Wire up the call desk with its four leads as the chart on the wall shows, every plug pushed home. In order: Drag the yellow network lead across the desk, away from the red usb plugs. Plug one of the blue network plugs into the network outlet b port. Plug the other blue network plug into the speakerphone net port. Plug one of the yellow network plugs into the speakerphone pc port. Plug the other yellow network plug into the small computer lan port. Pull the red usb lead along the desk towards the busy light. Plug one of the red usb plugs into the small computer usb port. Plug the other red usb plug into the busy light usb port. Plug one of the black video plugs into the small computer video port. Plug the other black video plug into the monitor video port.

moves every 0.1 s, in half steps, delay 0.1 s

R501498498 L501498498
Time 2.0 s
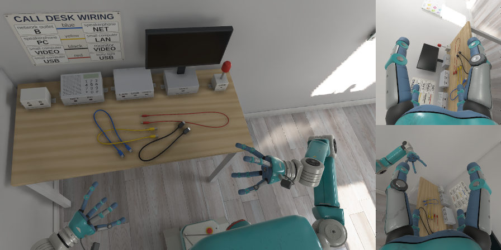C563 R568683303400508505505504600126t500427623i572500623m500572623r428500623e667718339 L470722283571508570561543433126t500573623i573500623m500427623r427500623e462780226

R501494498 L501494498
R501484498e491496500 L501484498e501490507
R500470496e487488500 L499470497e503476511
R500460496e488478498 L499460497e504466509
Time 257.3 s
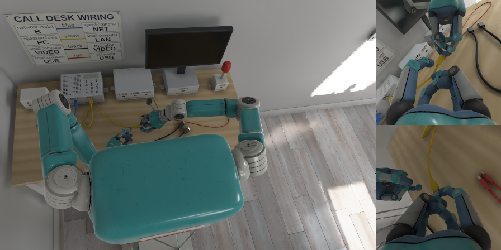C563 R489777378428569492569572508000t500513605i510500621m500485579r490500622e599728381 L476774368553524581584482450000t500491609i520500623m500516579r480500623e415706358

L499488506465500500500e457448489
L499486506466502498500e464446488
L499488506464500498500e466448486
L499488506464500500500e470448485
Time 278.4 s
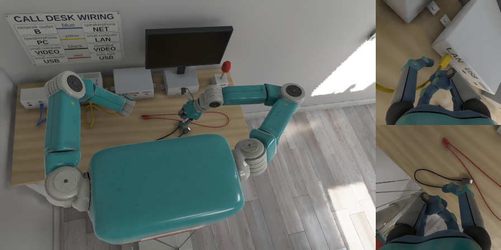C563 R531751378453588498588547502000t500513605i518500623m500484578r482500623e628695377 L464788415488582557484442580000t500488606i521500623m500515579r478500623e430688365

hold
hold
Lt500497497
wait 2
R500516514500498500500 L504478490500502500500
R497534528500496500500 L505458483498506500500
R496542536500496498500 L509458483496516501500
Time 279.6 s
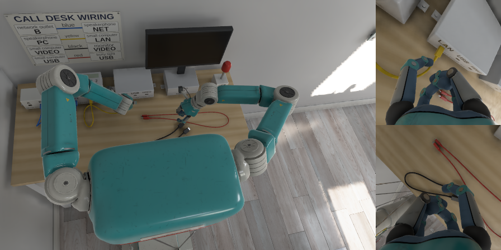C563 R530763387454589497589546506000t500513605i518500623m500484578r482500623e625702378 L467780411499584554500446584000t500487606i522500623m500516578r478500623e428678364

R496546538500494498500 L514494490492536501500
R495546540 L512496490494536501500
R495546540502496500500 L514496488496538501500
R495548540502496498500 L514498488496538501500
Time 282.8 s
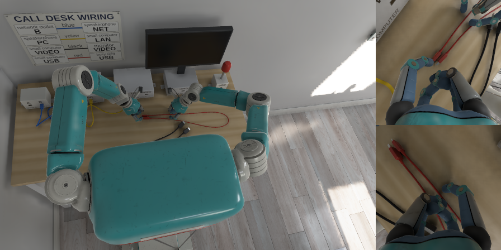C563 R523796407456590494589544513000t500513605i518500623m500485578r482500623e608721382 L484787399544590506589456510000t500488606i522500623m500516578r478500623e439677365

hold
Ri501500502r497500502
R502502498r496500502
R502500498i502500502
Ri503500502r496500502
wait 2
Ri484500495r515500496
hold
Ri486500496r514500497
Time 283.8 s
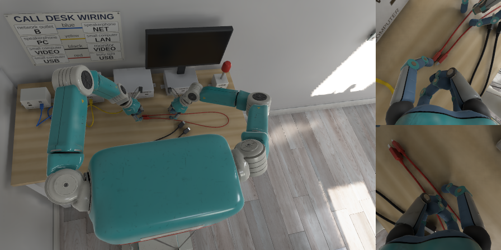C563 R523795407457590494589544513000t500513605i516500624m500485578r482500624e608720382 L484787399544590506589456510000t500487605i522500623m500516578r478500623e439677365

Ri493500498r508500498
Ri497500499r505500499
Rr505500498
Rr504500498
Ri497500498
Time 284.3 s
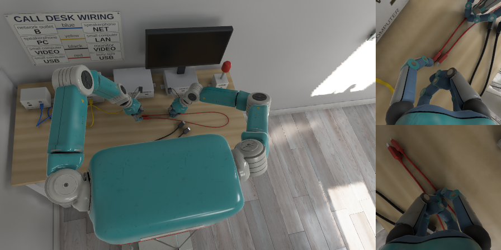C563 R524796407457590494589544513000t500513605i504500621m500485578r495500621e608721382 L484787399544590506589456510000t500488605i522500623m500515579r478500623e439677365

Rr504500498
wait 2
R513494504
R529492509
R539492511
R543494511t500504497
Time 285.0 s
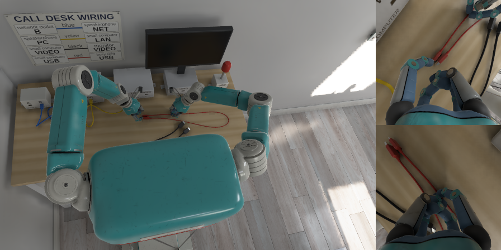C563 R527795408457590494589544513000t500513605i505500621m500485578r495500622e610720381 L484787400544590506589456510000t500487605i522500623m500516578r478500623e439677365

R545496512
R543496511
R545498512
R543498511t500503497
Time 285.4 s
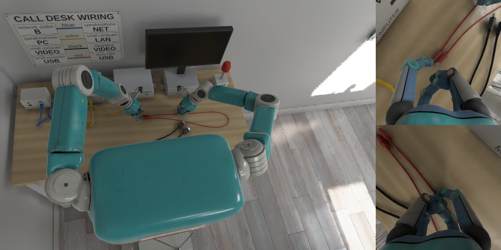C563 R536795410457590494589544513000t500513605i505500621m500485578r495500622e616718379 L484787399544590506589456510000t500488605i522500623m500515578r478500623e439677365

R539498511
R533500508
R520500503
hold
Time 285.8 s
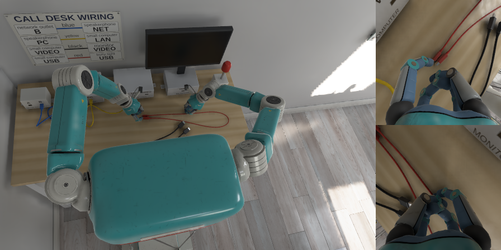C563 R544795413457590494589544513000t500513605i505500621m500485578r495500622e620717377 L484787399544590506589456510000t500487605i522500623m500516578r478500623e439677365

hold
Ri502500500r493500501
Ri511500502r488500502
Ri512500502r488500501
Ri511500502r491500501
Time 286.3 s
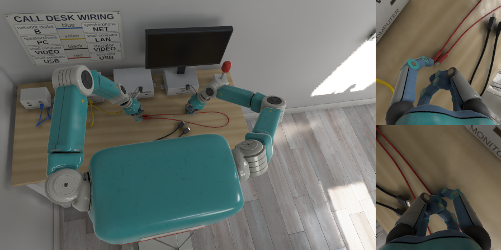C563 R545795413457590494589544513000t500513605i507500621m500485578r491500622e621717376 L484787399543590506589456510000t500487606i522500623m500516578r478500623e439677365

Rt500504497
Rt500504496
Ri502500500
Rt500503497
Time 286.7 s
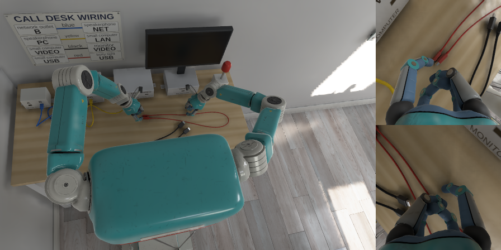C563 R545795413457590494589544513000t500513604i518500623m500485578r482500623e621717376 L484787399544590506589456510000t500487605i522500623m500515578r478500623e439677365

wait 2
R499484496
R497472491500502500500t500503498
R491476482500506500500e508478503
R487490471500508500500e508486499
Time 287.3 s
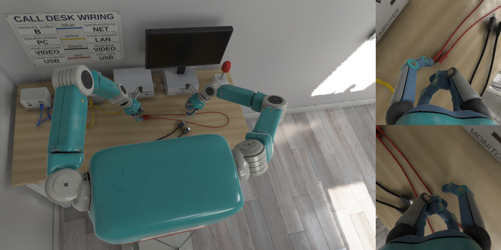C563 R545793412457590494589544512000t500513605i518500623m500485578r482500623e622716376 L484787399544590506589456510000t500487606i522500623m500516578r478500623e439677365

R488502476500506500500
R493512483500504502500
R495518491
R499518496
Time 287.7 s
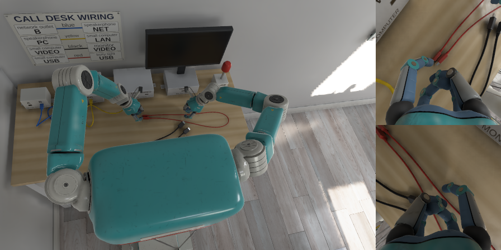C563 R542793408456590496589544508000t500513606i518500623m500485578r482500623e622715376 L484787399544590506589456510000t500487605i522500623m500515578r478500623e439677365

R500510498
R500502498t500503496
hold
R500502498500500498500i500500501r499500501
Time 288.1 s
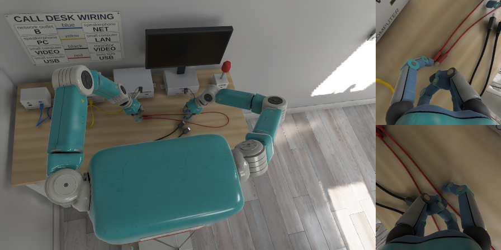C563 R542796408456590496589544508000t500513605i518500623m500485578r482500623e622716376 L484787399544590506589456510000t500487605i522500623m500516578r478500623e439677365

hold
Rr498500502
Rt500503498i492500501r508500501
R500502498i489500500r511500500
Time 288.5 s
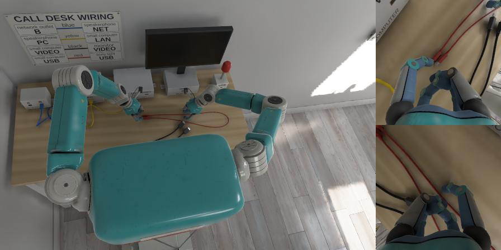C563 R542795408456590496590544508000t500513604i518500623m500485578r482500623e622716376 L484787399543590506589456510000t500487606i522500623m500516578r478500623e439677365

hold
Ri489500499
Ri489500497r505500499
Ri492500497r504500500
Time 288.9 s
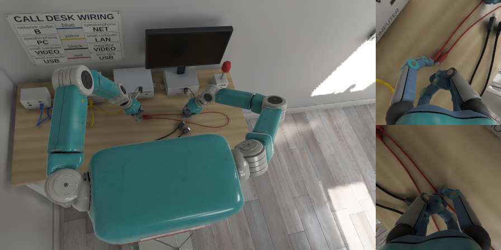C563 R542795408456590497590544508000t500513605i507500624m500485578r492500623e622716376 L484787399544590506589456510000t500487605i522500623m500515578r478500623e439677365

Ri498500497r503500500
Rt500503496i504500499
Ri506500501
hold
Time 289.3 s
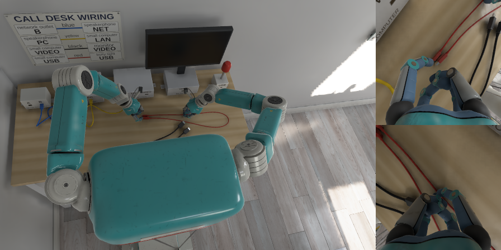C563 R542796408456590496590544508000t500513605i506500622m500485578r494500623e622716376 L484787399544590506589456510000t500487605i522500623m500516578r478500623e439677365

Ri503500501
hold
Rt500503498i502500500
Ri503500500
Ri503500501
Rt500503498i501500501
R502504500
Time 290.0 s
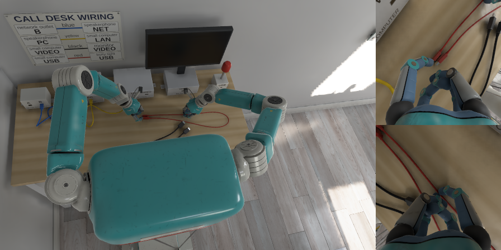C563 R542796408456590496590544508000t500513605i510500623m500485578r495500623e622716376 L484787399544590506589456510000t500487605i522500623m500516578r478500623e439677365

Ri499500501
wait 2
Ri493500497r507500496
R501504496t500503496i489500495r509500493
Rr506500494
Rr503500496
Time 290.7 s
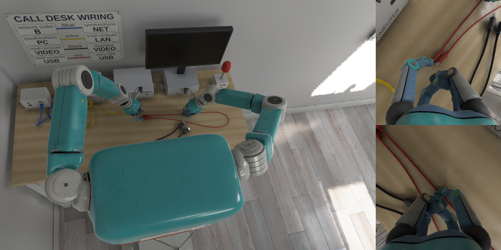C563 R542796408456590497590544508000t500513605i506500622m500485578r498500621e622716376 L484787399544590506589456510000t500487606i522500623m500516578r478500623e439677365

Rt500503497r501500498
Rr502500499
Rt500503498i493500496
Rr503500499
Rt500503498
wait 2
R516502499
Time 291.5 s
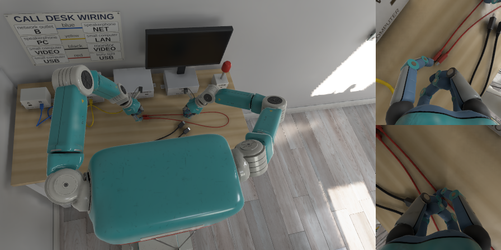C563 R542796408456590497590544508000t500513605i504500622m500485578r495500621e622716376 L484787399544590506589456510000t500487605i522500623m500516578r478500623e439677365

R530502501
R538502504r504500498
R536502504r507500497
R524502502t500503496r509500495
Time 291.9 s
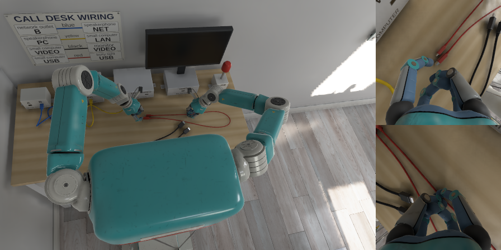C563 R547796409456590496589544508000t500513605i504500621m500485578r495500621e624716375 L484787399544590506589456510000t500487605i522500623m500515578r478500623e439677365

Rr511500493
Rr513500492
Rr511500493
R506502499r505500497
R518502503t500503498r503500498
R531502509
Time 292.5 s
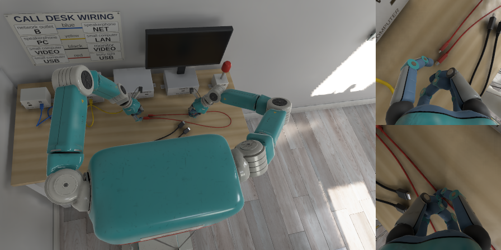C563 R549796409456590496589544508000t500513604i504500621m500485578r496500621e626715374 L484787399544590506589456510000t500487605i522500623m500516578r478500623e439677365

R538502513
R538502513t500503498i493500496r506500497
R538500515r509500495
R540500515r511500494
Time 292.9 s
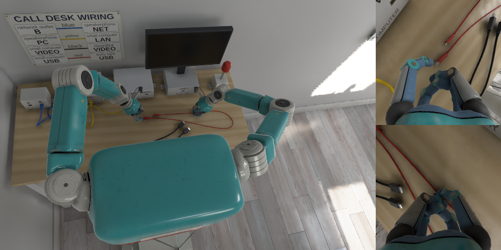C563 R556796411456590496589544508000t500513605i504500621m500485578r495500621e628714372 L484787399544590506589456510000t500487606i522500623m500516578r478500623e439677365

R538502513r512500493
R535502510r506500497
R521502506i492500495r507500496
R510502502t500503496r504500498
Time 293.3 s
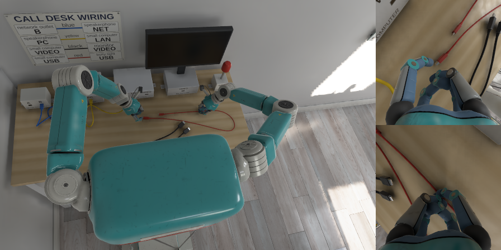C563 R563796414456590496589544508000t500513606i504500621m500485578r495500621e631714370 L484787399544590506589456510000t500487605i522500623m500515578r478500623e439677365

Rr506500496
Rr508500495
Rt500503497i507500501r496500499
Ri512500502r489500500
R502500498t500503498i513500502r489500500
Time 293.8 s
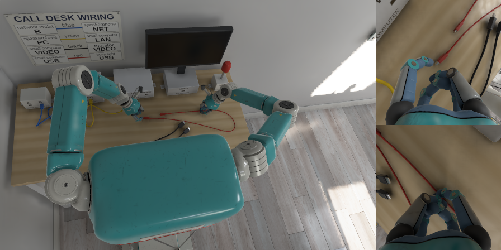C563 R564796415456590496590544508000t500513604i505500621m500485578r494500620e631714370 L484787399544590506589456510000t500487605i522500623m500516578r478500623e439677365

Ri513500502r486500502
Ri514500502r484500503
Rt500503498i516500503r481500504
Ri519500504r481500505
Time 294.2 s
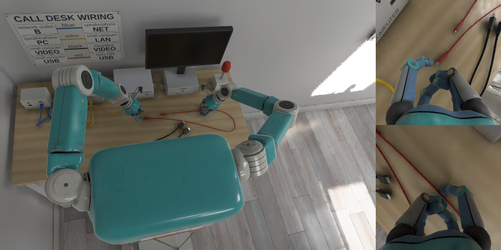C563 R564796415456590496590544508000t500513605i516500621m500485578r482500621e631714370 L484787399544590506589456510000t500487605i522500623m500515578r478500623e439677365

Ri518500504r486500505
Ri511500504r496500504
Ri499500503r505500503
Ri494500502r511500501
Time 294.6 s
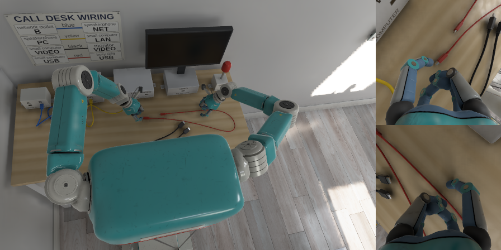C563 R564795415456590497590544508000t500513606i529500624m500484578r475500624e631713370 L484787399544590506589456510000t500487605i522500623m500516578r478500623e439677365

hold
hold
R501488494i496500500 L502504500498504498500
R498466489i499500501r501500501 L506508499499506496500
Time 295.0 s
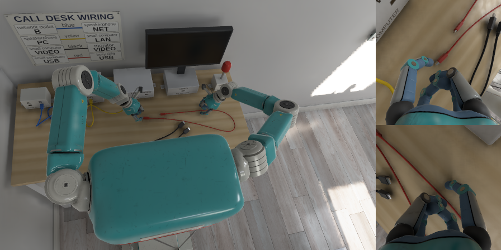C563 R564795415456590497590544508000t500513606i526500626m500484578r484500625e631713370 L484787399544590506589456510000t500487606i522500623m500516578r478500623e439677365

R482448489496502501500i498500500r504500500 L507510497501506496500
R465444478493502503500 L506510499501506496500
R449448467489504502500r504500499 L506512499499508494500
R436450459488504502500 L508512499499508494500
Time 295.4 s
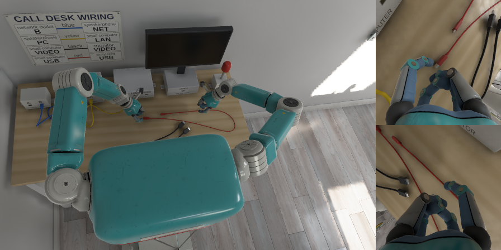C563 R559785412455589494589545505000t500513606i524500626m500484578r487500625e633709370 L486790400547588503588453505000t500487605i522500623m500515578r478500623e438681365

R429454453485504504500 L506510499501504496500
R429456454485506504500 L506508499500504498500
R428456455487506504500t500503496 L506508499500502498500
R428454455487506504500e469490525 L504508499
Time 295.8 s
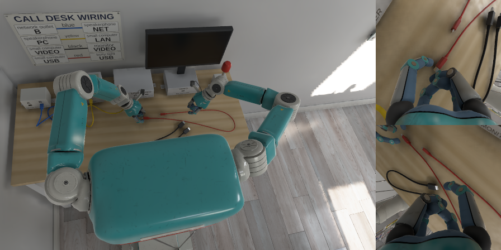C563 R544775402453587486588547496000t500513606i523500626m500485578r488500625e629706374 L487793400549587501587451502000t500487605i522500623m500516578r478500623e437686366

R430454456487506504500 L505506497
R433456454487504504500 L506504499
R444464462488504502500t500503498 L506506499
R456472470491504503500 L504506499
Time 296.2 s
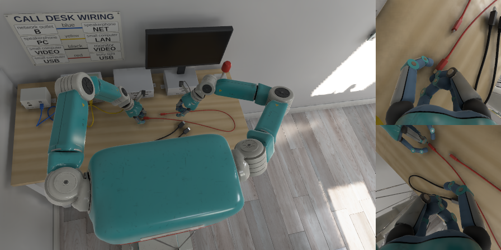C563 R529766393450584480587548489000t500513604i523500626m500485578r488500625e623705379 L488795400550587501587450502000t500487605i522500623m500516578r478500623e438688366

R474484484496502501500 L502502498
hold
hold
hold
R500496498 Li491500501r509500500
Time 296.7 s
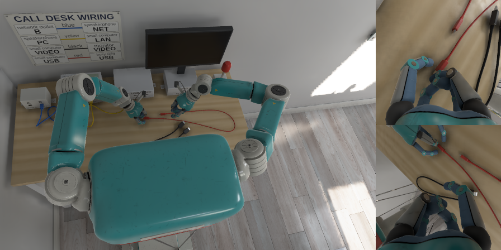C563 R524764390450584478586548486000t500513606i523500626m500485578r488500625e619705381 L489795399550587501587450502000t500487605i522500623m500516578r478500623e438689366

Li498500500r517500495
Li486500498r517500495
Li480500491r518500492
Lr513500494
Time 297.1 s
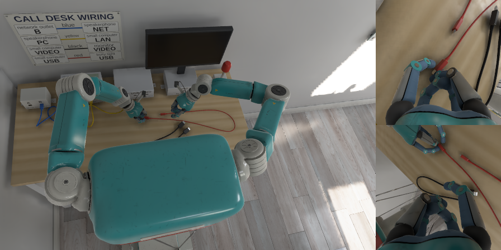C563 R524764390450584478586548486000t500513605i523500626m500485578r488500625e619705381 L489795399550587501587450502000t500487605i514500623m500516578r492500620e438689366

Li481500489r514500493
Li480500486r517500490
Li479500486
Lt500496497
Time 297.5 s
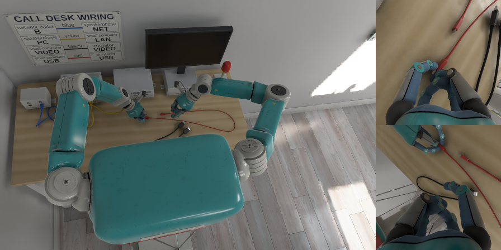C563 R524764390450584478586548486000t500513605i523500626m500485578r488500625e619705381 L489795399550587501587450502000t500487605i511500622m500515578r494500620e438689366

hold
Lt500497497
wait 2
L500488498
L501480496504502501500
L501476494514500500500
L502476488522500500500
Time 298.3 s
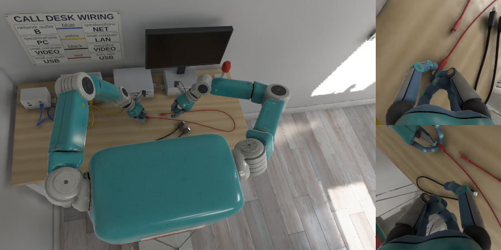C563 R524764390450584478586548486000t500513605i523500626m500485578r488500625e619705381 L489794399550587502587450501000t500487605i511500622m500516578r494500620e438687366

R500498498 L500478486529500499500
L501480484533500497500
L501480484535500498500
L503478484536500500500e443522486
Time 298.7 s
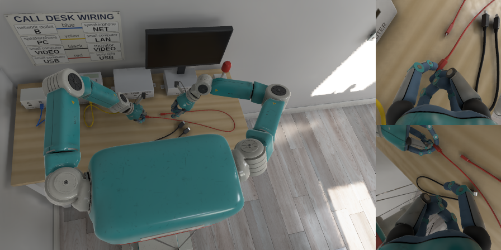C563 R524764390450584478586548486000t500513605i523500626m500485578r488500625e619705381 L489789397551584519586450491000t500487605i511500622m500515578r494500620e428684364

L503480484535500500500
L501482484535500500500
L500482488537500498500
L502486486535500498500
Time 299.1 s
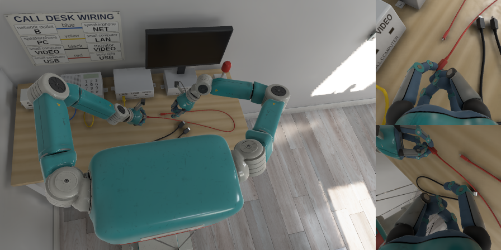C563 R524764390450584478586548486000t500513605i523500626m500485578r488500625e619705381 L490785395551576541586454478000t500487605i511500622m500515578r494500620e417690361

L502486486535500500500
R498498498e496494501 L502488486535500500500
R484502497 L503490484537500498500
R468506495 L501490484537500498500e481556479
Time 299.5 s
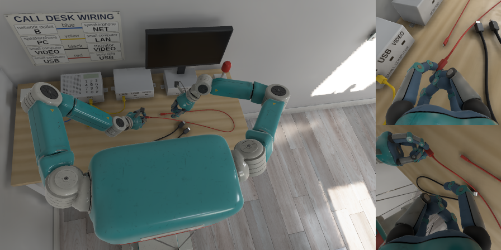C563 R524764390450584478586548486000t500513605i523500626m500485578r488500625e619705382 L490782392552562559585461466000t500487605i511500622m500515578r494500620e410699358

R461510493 L500492486535500498500e485556479
R461508493 L502492486535500498500e491552480
R459510493 L503494484536500500500
R459508493 L502492486535500500500
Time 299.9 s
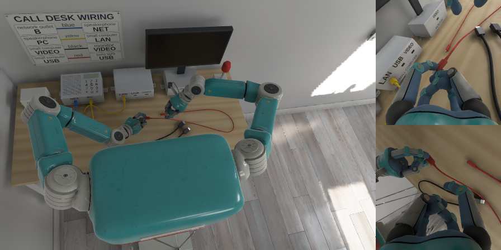C563 R516766389450584478586548486000t500513605i523500626m500485578r488500625e612707384 L491780390553543573585470457000t500487605i511500622m500516578r494500620e407710353

R459508493 L502494486535500498500
R459508493 L502494486535500498500
R461508493 L502494486533500499500
R466506494 L502492488529500499500
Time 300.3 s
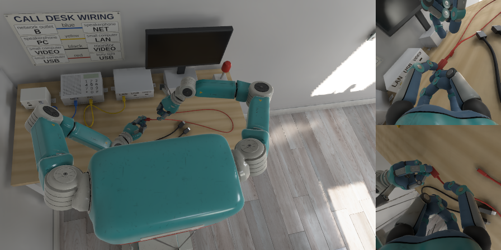C563 R507769388450584478586548486000t500513605i523500626m500485578r488500625e604710387 L491779387553522582584481450000t500487605i511500622m500515578r494500620e408720350

R482504497 L501494492518500499500
R494500497
hold
hold
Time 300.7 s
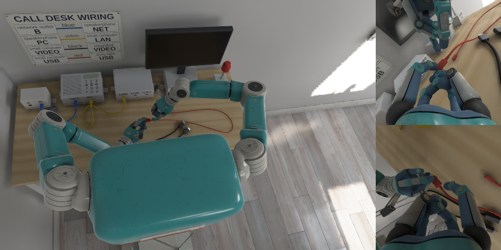C563 R502770387450584478586548486000t500513605i523500626m500485578r488500625e599711388 L491778385554510584584488448000t500487605i511500622m500515578r494500620e409725348

L500498498
hold
R496502499
R488514498
R484522497500498500500
R482522497
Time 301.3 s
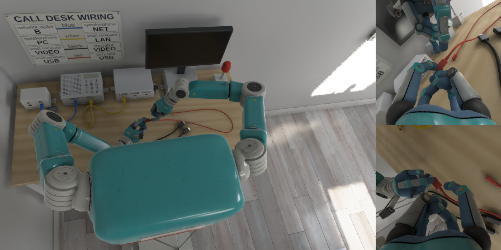C563 R501772387450584478586548486000t500513605i523500626m500485578r488500625e598712388 L491778385554510584584488448000t500487605i511500622m500516578r494500620e409725348

R487516496
R494506497
hold
hold
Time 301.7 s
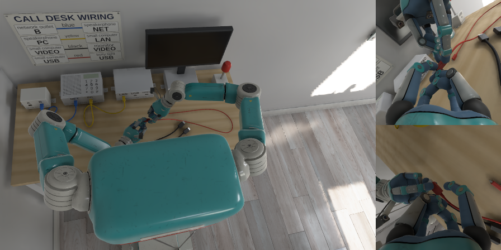C563 R499775387450584478587548487000t500513605i523500626m500485578r488500625e595715388 L491778385553510584584488448000t500487605i510500622m500515578r494500620e409725348

Ri497500497r494500500
Rr489500500
Rr488500500
Rr492500500
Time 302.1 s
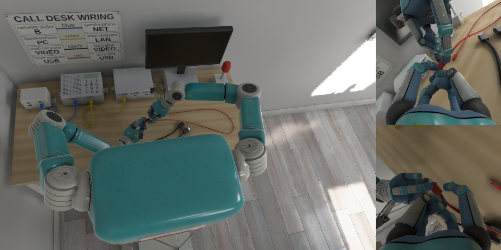C563 R499775387450584478587548487000t500513605i521500624m500485578r484500625e595715388 L491778385553510584584488448000t500487605i510500622m500515578r494500620e409725348

Rr499500500
Rr502500499
Rr503500499
hold
Rr501500499
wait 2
R496504497500502502500
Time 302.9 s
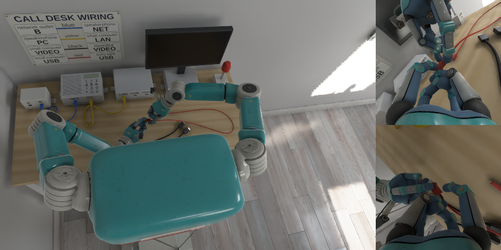C563 R499775387450584478587548487000t500513605i520500623m500485578r480500623e595715388 L491778385554510584584488448000t500487605i510500622m500515578r494500620e409725348

R495508495
R497506495
hold
R500498498
